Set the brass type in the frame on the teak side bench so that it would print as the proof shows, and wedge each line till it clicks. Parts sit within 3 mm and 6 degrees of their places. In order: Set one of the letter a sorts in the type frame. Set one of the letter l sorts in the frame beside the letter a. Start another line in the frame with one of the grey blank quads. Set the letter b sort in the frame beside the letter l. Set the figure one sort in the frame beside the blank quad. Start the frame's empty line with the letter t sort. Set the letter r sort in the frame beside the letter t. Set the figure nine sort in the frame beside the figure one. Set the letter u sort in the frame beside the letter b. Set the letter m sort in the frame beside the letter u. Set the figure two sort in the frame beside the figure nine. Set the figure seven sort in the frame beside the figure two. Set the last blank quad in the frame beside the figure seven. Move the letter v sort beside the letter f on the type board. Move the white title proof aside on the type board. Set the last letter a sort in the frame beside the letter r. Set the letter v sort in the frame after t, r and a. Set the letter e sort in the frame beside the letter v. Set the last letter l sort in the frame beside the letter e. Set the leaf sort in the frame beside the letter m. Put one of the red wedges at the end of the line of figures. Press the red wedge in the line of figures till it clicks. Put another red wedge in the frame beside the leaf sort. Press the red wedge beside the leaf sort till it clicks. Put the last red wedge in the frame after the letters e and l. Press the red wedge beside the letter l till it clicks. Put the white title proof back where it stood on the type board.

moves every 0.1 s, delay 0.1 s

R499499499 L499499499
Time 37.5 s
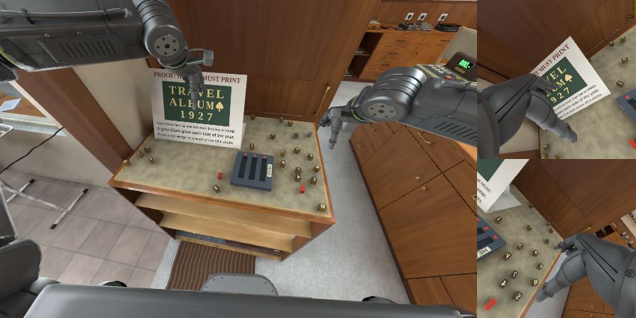C550 R568585341500600500505500600081t513490603i518589604m503590605r489590602l476588586e622542264 L472564359499600500495500400080t513510603i518411604m503410605r489410602l476412586e408520291

Rm500499500
Ri498500500m500484499r500491501l500498501
Ri496500500m500463488r500464495l502480506
Ri496500500m501453468r502446473l505455497
Ri497500500m502464463r502456456l506448473
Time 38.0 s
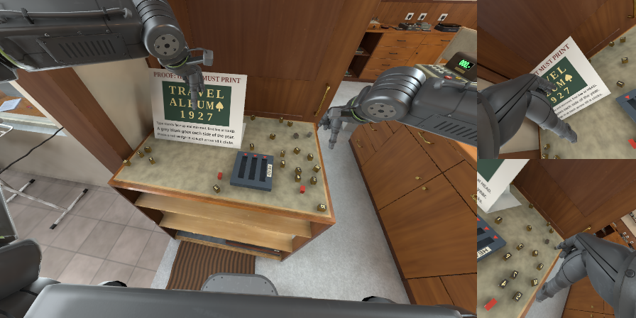C550 R568584341500600500505500600069t513490603i514589604m504553593r489554596l478566591e622542264 L472564359499600500495500400080t513510603i518411604m503410605r489410602l476412586e408520291

Rm501484473l504467460
Rm501496488l502489468
Rm500499494l500500488
Rm500500496r500501495l500501496 Lm500501500r500501500
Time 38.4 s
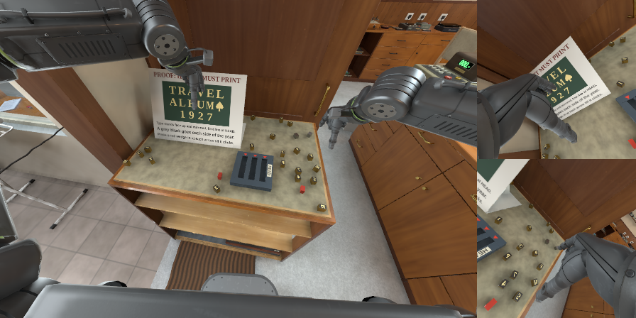C550 R568584341500600500505500600061t513489603i513589604m505537565r491533559l482532552e622542264 L472564359499600500495500400080t513510603i518411604m503410605r489410602l476412586e408520291

R504502503500501500500t500506501i500495501r500501496 L493497496504500500500t500494501i500506501m500506500r500506500l500504502
R510506510500503499500t500511501i500489501 L483492492509500499500t500489501i500511501m500512500r500512500l500509504
R516514519500504499500t500512501i500488501 L469490489515499499500t500489501i500513501m500512500r500512500
R520521528499505498500t500513500i500487500 L457491486519499498500t500488500i500511500m500512500r500512500
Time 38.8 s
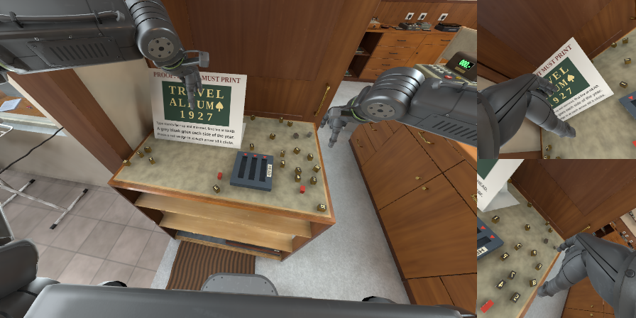C550 R570586344500600499507501600046t513499605i513578605m505537563r491534556l482533550e621542265 L468563358500600508495508400067t513501605i518422606m503421605r490421602l476420589e403521287

R523527534499505498500t500512500i500487500 L449494487522499498500t500488500i500511500m500512500r500512500l501507502
R525530539500505498500t500513500i500487500 L445495489523500498500t500488500i500511500m500512500r500512500l501511502e451529457
R524529539500505499500t500503500i500498500 L447497492523500499500t500488500i500511500m500511500r500511500l500510502
R522526536501504499500t500507500i500495500m500500499r500500499l500500499 L451499494522501500500t500495500i500501500m500501500r500505500l500509501
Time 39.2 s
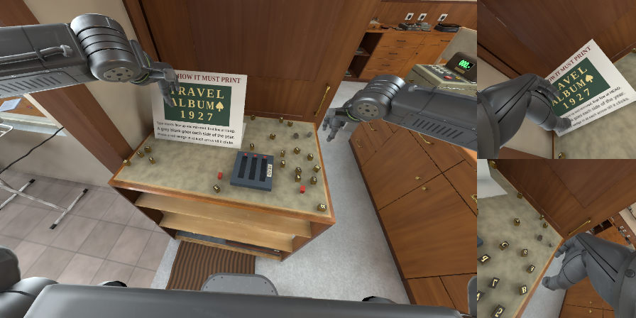C550 R578595356502600498513502599026t513512605i513565605m505537563r491534556l482533550e619545271 L451561355502595532496533406039t513487605i518435606m503435605r490435602l477430592e387529274

R517520527501503499500t500499500i500498500r501500500 L464501495518501500500t500501500i500502500m500502500l500503500
R511512516t500503500i500495500r501500500 L479502497t500498500i500502500m500502500r500501500l500504500
Rt500501500i500499500r500500501l501500500 L491501498t500496499i500505499l500503500
R503501501501501500500t500506499i500494499r499500500 Lt500498500i500502500l500502500
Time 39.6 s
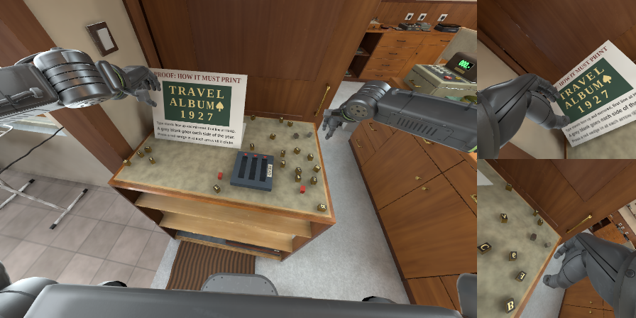C550 R583600363502600498515502599023t513514605i513562605m505537562r492534555l482533550e617547275 L442561355503588547495547412033t513484605i518438605m503438605r490437602l477436592e381538266

Rt500502500i500499500m500500501 Lt500497500i500503500m500501500r500501500l500501500
Rt500503500i500497500 Lt500492499i500504499m500503499
Rt500508499i500492499m500500499r500500498l500500499 Lt500499500i500499500m500501500
Rt500503500i500497500m501500500r501500500l500499500 Li500498500
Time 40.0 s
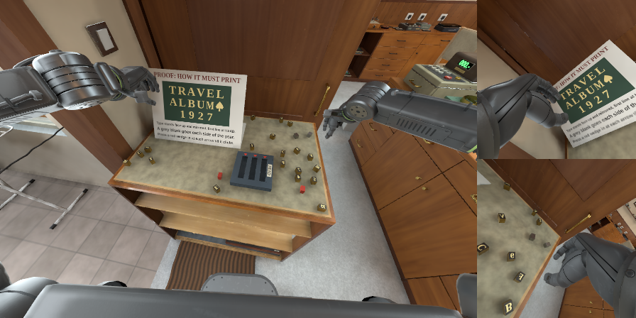C550 R583601363502600498516501599016t513519604i513558605m505537562r491534555l482533550e616547275 L442561355503588547495547412025t513479604i518442605m503440605r490438602l477436592e380538266

R499498498t500499500i500503500 L500499498
Rm500500501r500500501l500500501 L500498498m500499500
Ri499504500 Lt500501500
hold
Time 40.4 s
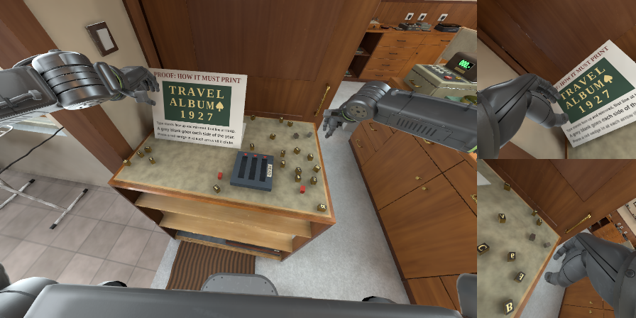C550 R583600362502600498516501599018t513518604i513561605m505537562r492534555l482533550e617547275 L442561355503588547495547412030t513482604i518439605m503439605r490438602l477436592e380538266

hold
hold
B502498505
B506494519
B512489537
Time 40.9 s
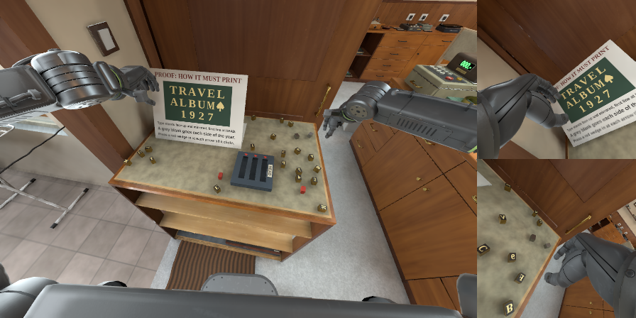C550 R583600363502600499516501599019t513518604i512561605m505537562r492534556l482533550e617547275 L442560355503588547495547412031t513482604i518439605m503439605r490438602l477436592e381538266

B517485553
B520482562
B521481565
B519482561
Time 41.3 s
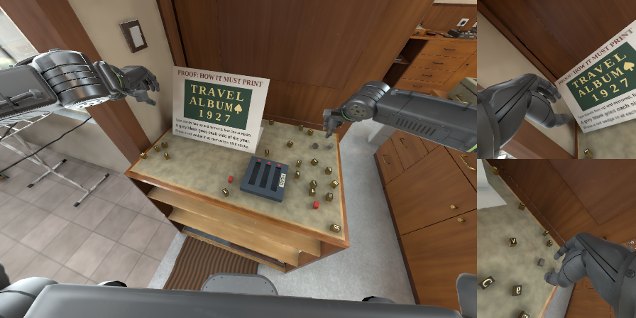C550 R583601363502600498516501599019t513518604i512561605m505537562r492534556l482533550e616547275 L442561355502588547495547412031t513482604i518439605m503439605r490438602l477436592e380538266

B516485551
B511490535
B505496517
hold
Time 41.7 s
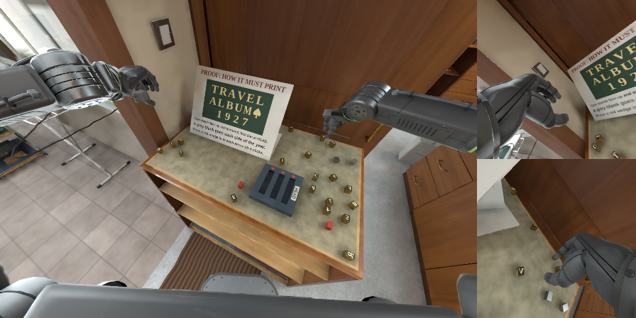C550 R582601362502600498516501599019t513518604i512561605m505537562r492534556l482533550e616547274 L442561355502588547495547412031t513482604i518439605m503439605r490438602l477436592e380538265

hold
hold
hold
hold
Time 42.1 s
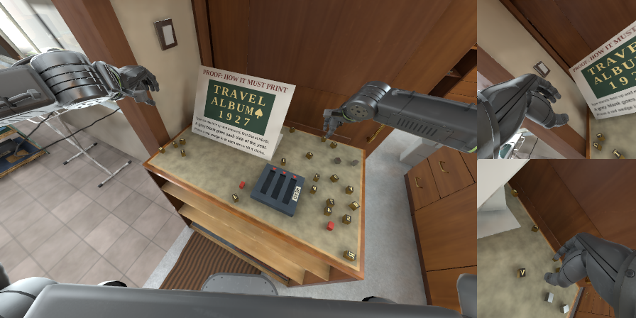C550 R583600363502600498516501599019t513518604i512561605m505537562r492534556l482533550e617547275 L442560355503588547495547412031t513482604i518439605m503439605r490438602l477436592e380538266

R508503509500501501500
R516506518500502501500
R525517530500503502500
R530528538500503502500
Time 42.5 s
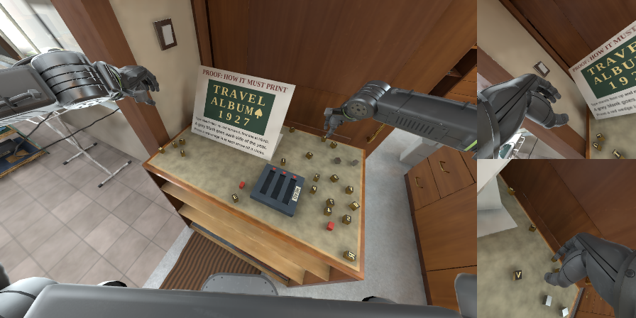C550 R587602367501600498517502598019t513518604i512561605m505537562r492534556l482533550e615548277 L442560355503588547495547412031t513482604i518439605m503439605r490438602l477436592e380538266

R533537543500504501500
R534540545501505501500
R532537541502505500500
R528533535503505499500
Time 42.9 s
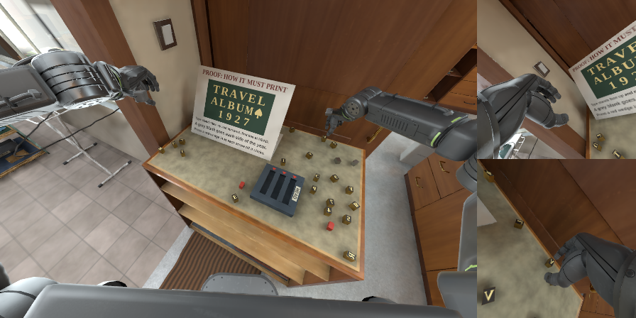C550 R597614381499600497522503598019t513518604i512561605m505537562r492534556l482533550e607555286 L442561355502588547495547412031t513482604i518439605m503439605r490438602l477436592e380538265

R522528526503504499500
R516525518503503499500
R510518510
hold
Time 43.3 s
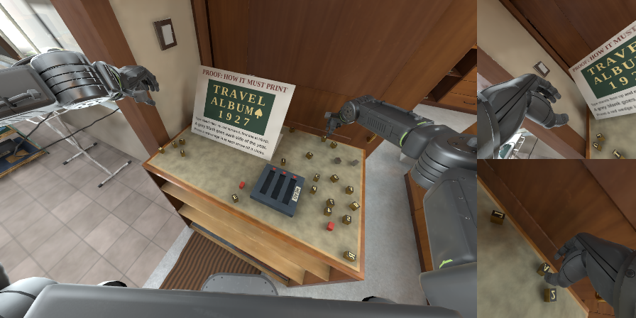C550 R603623389499600499525501597019t513518604i512561605m505537562r492534556l482533550e599562293 L442561355503588547495547412031t513482604i518439605m503439605r490438602l477436592e380538265

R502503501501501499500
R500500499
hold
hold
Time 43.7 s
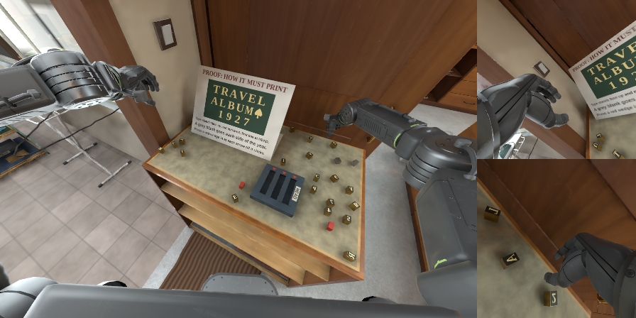C550 R604624389500600500526501597019t513518604i512561605m505537562r492534556l482533550e598563293 L442561355503588547495547412031t513482604i518439605m503439605r490438602l477436592e380538265

R495497498502504504500
R489495498503508509500e503495498
R483495497505511513500
R481496496506512514500
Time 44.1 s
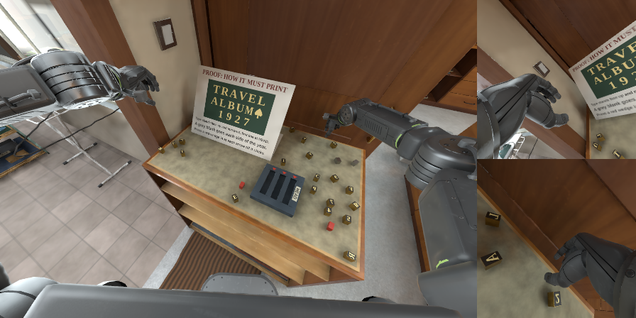C550 R601623389493600503532500595019t513518604i512561605m505537562r492534556l482533550e600562292 L442561355503588547495547412031t513482604i518439605m503439605r490438602l477436592e380538265

R481500496506512514500
R482503496506511514500
R487503497504508510500
hold
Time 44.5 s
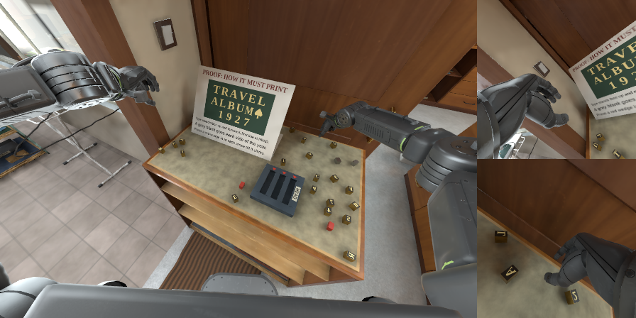C550 R595624389479597511544500590019t513518604i512561605m505537562r492534556l482533550e603562290 L442561355503588547495547412031t513482604i518439605m503439605r490438602l477436592e380538265

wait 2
R500499498
hold
R495497497500502500500
R485494496500506500500
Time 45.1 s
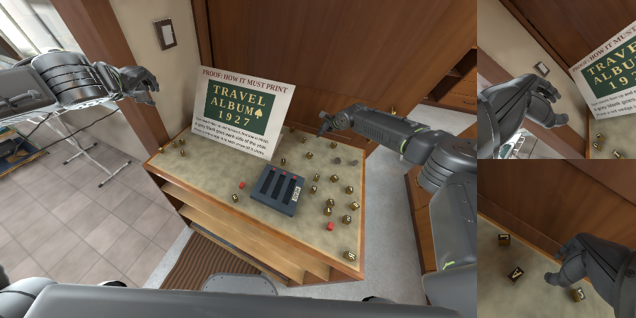C550 R594624389477597512545500589019t513518604i512561605m505537562r492534556l482533550e603562290 L442561355503588547495547412031t513482604i518439605m503439605r490438602l477436592e380538265

R475493494501509501500
R468495492501511501500
R467498492501511500500
R471503493500510500500e490495508
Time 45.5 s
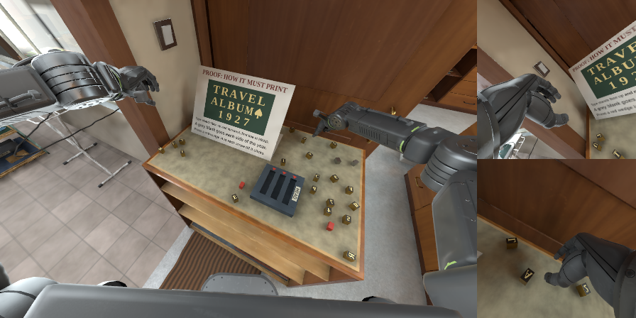C550 R586622387478596514553499584019t513518604i512561605m505537562r492534556l482533550e603560290 L442561355503588547495547412031t513482604i518439605m503439605r490438602l477436592e380538265

R478505495500508500500e490498508
hold
hold
hold
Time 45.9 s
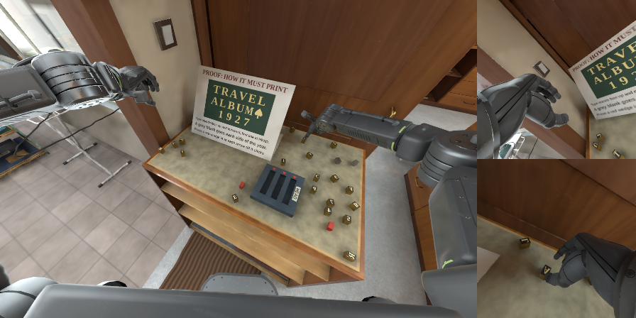C550 R580624386480597516560499580019t513518604i512561605m505537562r492534556l482533550e601559292 L442561355503588547495547412031t513482604i518439605m503439605r490438602l477436592e380538265

hold
hold
R499509499
R498517500499501501500
R499521500
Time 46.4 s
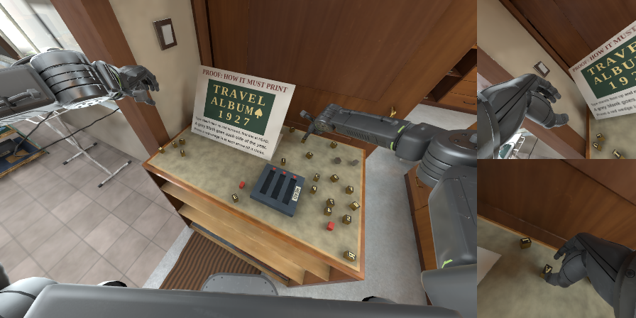C550 R579625386479597516561500580019t513518604i512561605m505537562r492534556l482533550e600560292 L442560355503588547495547412031t513482604i518439605m503439605r490438602l477436592e380538266

R500518500
R501511499
hold
hold
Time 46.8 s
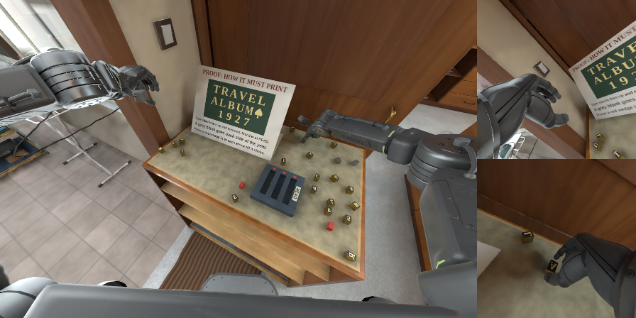C550 R579630386479596515561501579019t513518604i512561605m505537562r492534556l482533550e599563293 L442560355503588547495547412031t513482604i518439605m503439605r490438602l477436592e380538265

Rt500501500i500498500
Rt500504500i500497500
Rt500501500i500499500
Rt500504500i500497500
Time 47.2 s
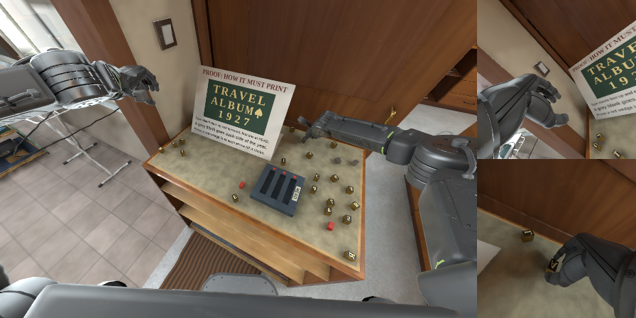C550 R579631386479596516561501579015t513520604i513559605m505537562r492534556l482533550e599563293 L442560355503588547495547412031t513482604i518439605m503439605r490438602l477436592e380538265

Rt500509498i501492498m500500497r500500498l500500498
Rt500504500i500496500m500499500r500501500l501500500
Rt500498500i500497500m500500501r500500501
Rt500501500i500499500m500500501r500500501l500500501
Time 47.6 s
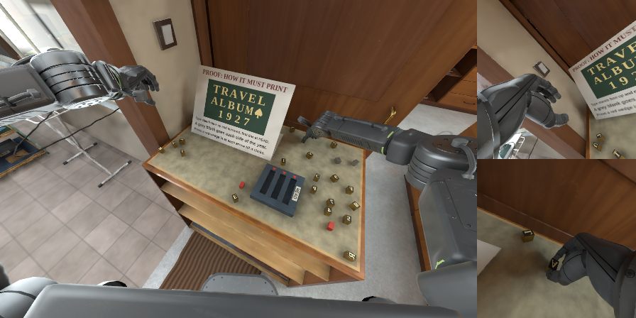C550 R579631386479596516561501579011t513523604i513556605m505536562r492534555l483533550e599563293 L442560355503588547495547412031t513482604i518439605m503439605r490438602l477436592e380538265

Rt501508498i501494498m500501499r500500498l500500499
Rt501514496i502488496m500500497l500500498
R500498499
R500493499t501513497i502488497m500500497r500500498l501500498
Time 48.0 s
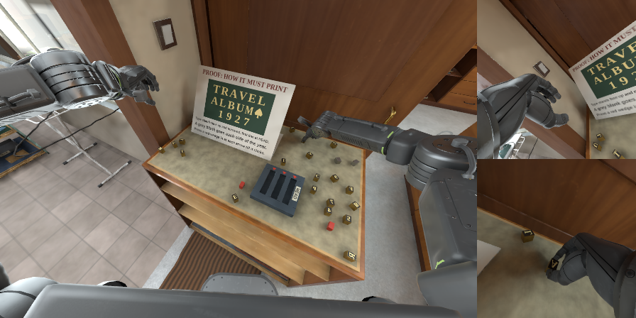C550 R579631386479597515561501579008t513525604i513555604m505537560r492534554l482533548e599563293 L442560355503588547495547412031t513482604i518439605m503439605r490438602l477436592e380538265

R500487499t501512497m500500497r500500498l501500498
R500479498r500500498
R499473497500499500500m500500497r500500498l500500498
R496473491500493499500
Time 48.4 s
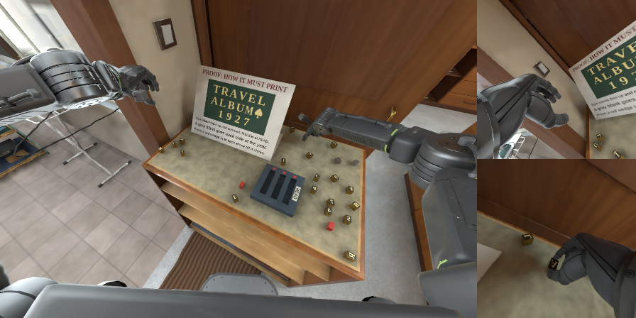C550 R579625386479596516561501579008t513525604i514555605m505537556r492534551l483533546e600560292 L442560355503588547495547412031t513482604i518439605m503439605r490438602l477436592e380538265

R492476484500485499500m500500498r500500498l500500498e516485488
R486481475500479499500m500500498r500500498e521486484
R482484467500477499500e523487479
R478488461500476499500e523489478
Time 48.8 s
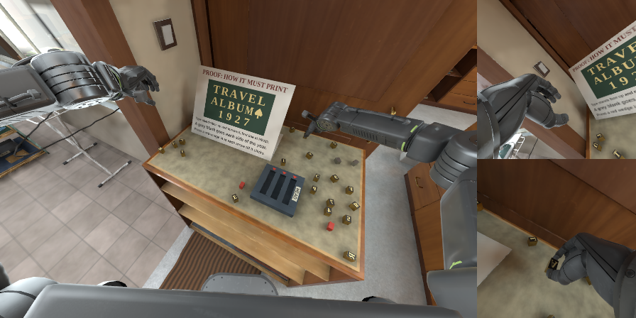C550 R575619380478597512546500589008t513525604i514555605m505537554r492534549l482533544e606556287 L442561355503588547495547412031t513482604i518439605m503439605r490438602l477436592e380538265

R475490458499476499500t502512496m500501499r500501499l500501499e522491477
R473491457499476499500
R473493456499475499500
R472493456499475500500
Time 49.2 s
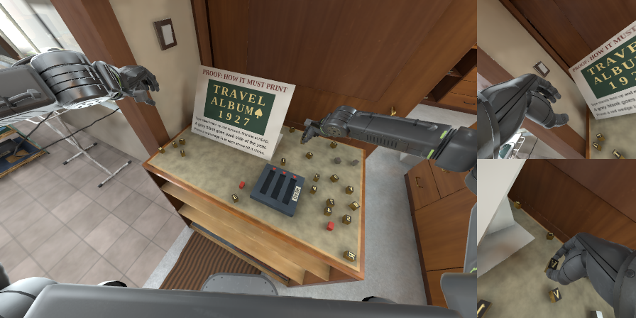C550 R567616367477597506521499598009t513525604i514555605m505538553r492534548l482534544e613553280 L442560355503588547495547412031t513482604i518439605m503439605r490438602l477436592e380538266

R472494455499475500500r499501499l500501499
R472495456499476500500
R473496457499476500500
R473497458498475500500
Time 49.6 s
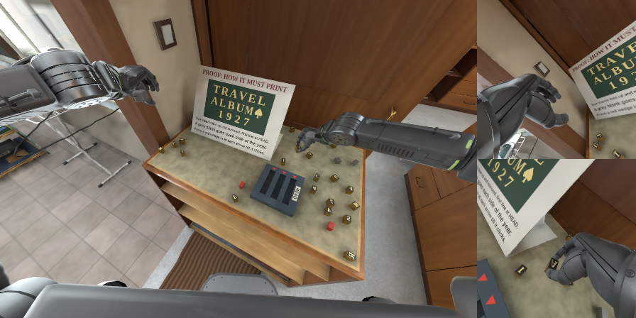C550 R558614353477597499494500600009t513525604i514555605m505538553r491535547l482535543e617553274 L442560355503588547495547412031t513482604i518439605m503439605r490438602l477436592e380538266

R473498458498475501500e507496489
R474499459498475501500e505496492
R474500460499476501500e504497493
R475500462499476501500
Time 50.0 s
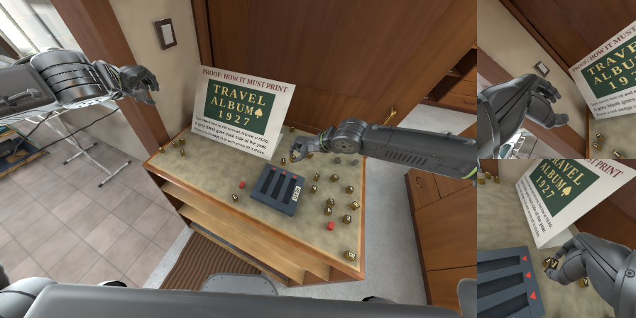C550 R550614340479597492468501595009t513525604i514555605m505538553r491535547l482535543e620552271 L442560355503588547495547412031t513482604i518439605m503439605r490438602l477436592e380538266

R476501463499476501500
R477501464499475501500
R477502464499475502500
R478503465499475502500
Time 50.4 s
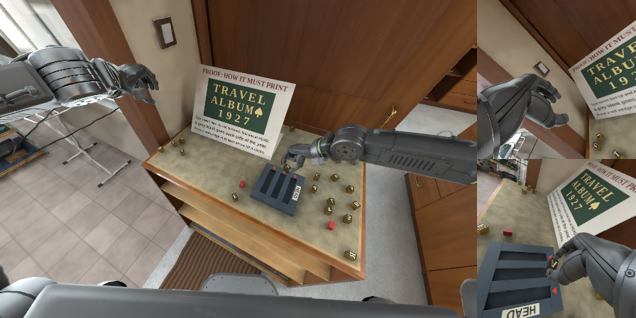C550 R542613329481597486444501583009t513525604i514555605m505538553r491535547l482535543e620551270 L442559355503588547495547412031t513482604i518439605m503439605r490438602l477436592e380537266

R479504467499476502500
R480506469499476502500
R482508472500476502500e494504509
R485510476500476502500
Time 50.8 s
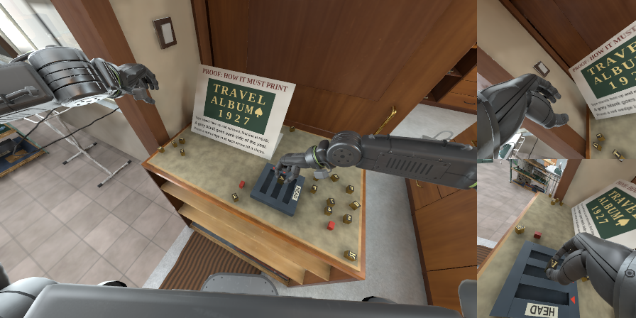C550 R536615319484597480424500565009t513525604i514555605m505538553r491535547l482535543e620553271 L442560355503588547495547412031t513482604i518439605m503439605r490438602l477436592e380537266

R488512480500477501500
R493510487500483501500t503512497i501487496r500501499
R496505493
hold
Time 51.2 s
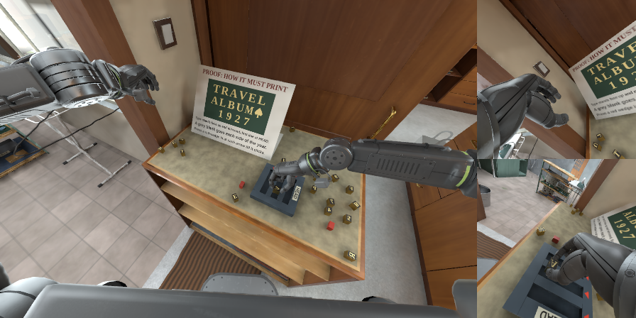C550 R533619314487597478412499547009t514525604i514554605m505538553r491536547l482535543e618555273 L442560355503588547495547412031t513482604i518439605m503439605r490438602l477436592e380537266

hold
hold
hold
R500507499498497496500
R499514500497495492500t500512496
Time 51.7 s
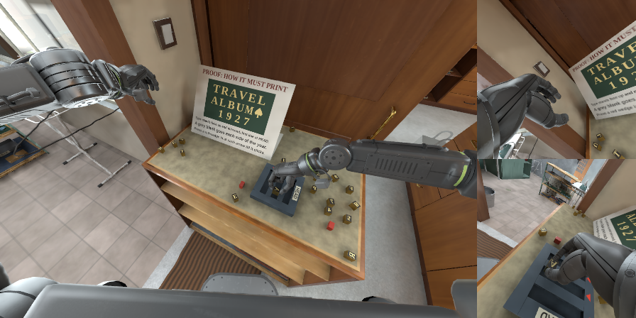C550 R533619314487597477412499547009t515525604i513554605m505538553r491536547l482535543e618556274 L442560355503588547495547412031t513482604i518439605m503439605r490438602l477436592e380537266

R499516500497495493500
R499512500
R499507500500499500500
R499503500502500503500
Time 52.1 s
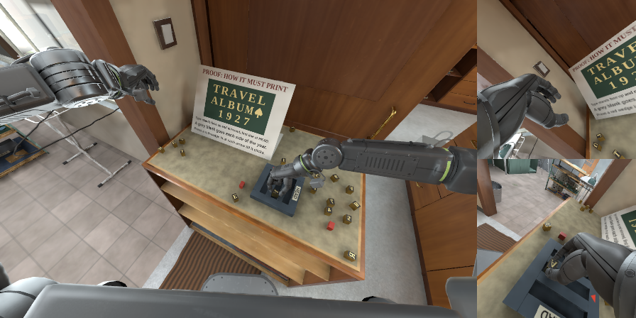C550 R533624314495596474410507542009t514525604i513554605m505538553r491536547l482535543e615556277 L442560355503588547495547412031t513482604i518439605m503439605r490438602l477436592e380537266

R501503499504500506500
R502505497505500508500
R502506495
R500505494502500504500
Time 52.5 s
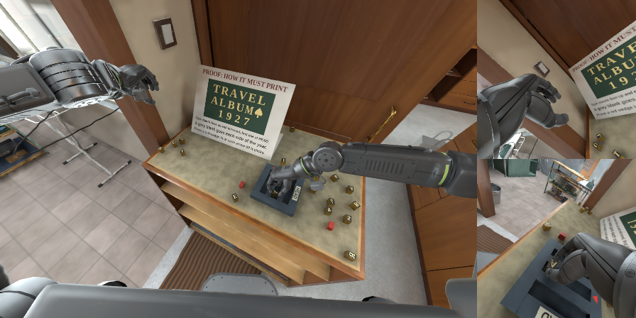C550 R533625314489597477409499542009t514525604i513554605m505538553r491536547l482535543e617559275 L442560355503588547495547412031t513482604i518439605m503439605r490438602l477436592e380538266

hold
Rt499512497
R500500498
hold
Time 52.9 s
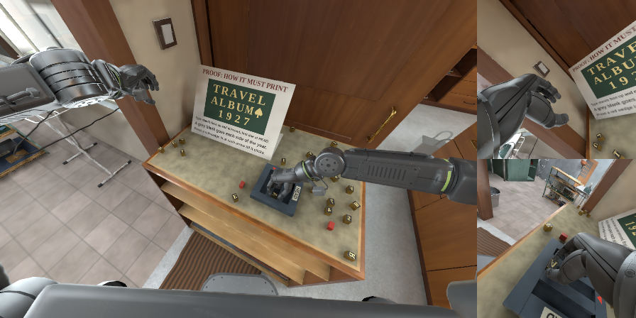C550 R533626313487597478409497542009t514525604i513554605m505538553r491536547l482535543e618560274 L442560355503588547495547412031t513482604i518439605m503439605r490438602l477436592e380537266

hold
hold
Rt500509497i501491497
Rt500503499i500497499
Rt500499500i500501500
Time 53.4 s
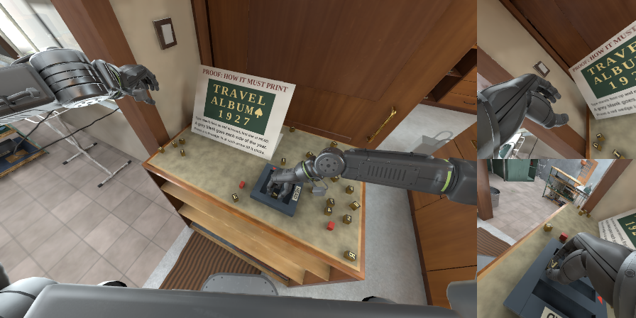C550 R533626313487597478409497542009t513525604i513555605m505538553r491536547l482535543e618560274 L442560355503588547495547412031t513482604i518439605m503439605r490438602l477436592e380537266

R500500499t500499500i500501500
Rt500498500i500501500
Rt500498500i500502500
Rt500498500
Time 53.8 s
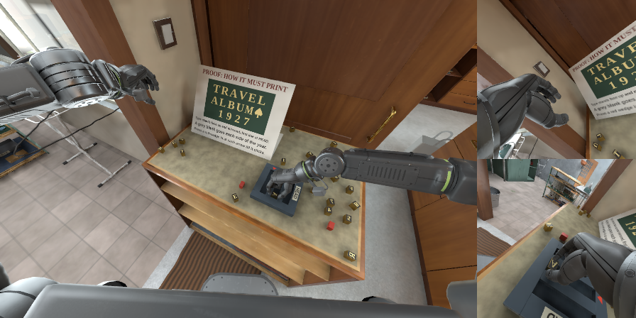C550 R533627313487597478409497542012t513523604i513558605m505538553r491536547l482535543e618560274 L442560355503588547495547412031t513482604i518439605m503439605r490438602l477436592e380537266

Rt500498500
R500499499t500497500i500499500
R500493499
R499485499
R499474499i500501500m500499503r500500501l500499501e502487498
R502466501500501500500t500497500i500503500m500500505r500498505l500498505
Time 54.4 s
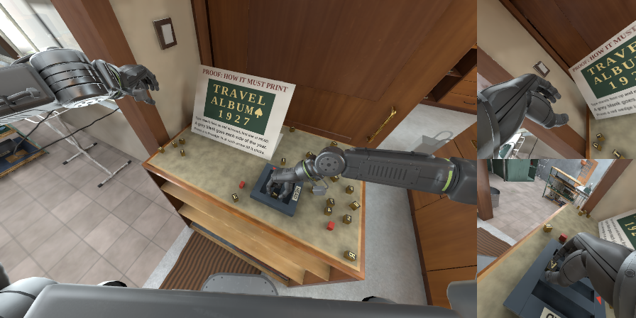C550 R532624313487597478409497542015t513520604i513557605m505538553r491536547l482535543e618558274 L442560355503588547495547412031t513482604i518439605m503439605r490438602l477436592e380537266

R514467510500505499500m500500505r500499504l500499504
R528474521500510497500i500503500m500500505l500499502
R542482529500513496500m500500504r500498503l501499502
R551489534500514496500m500499504r500498503l501499503
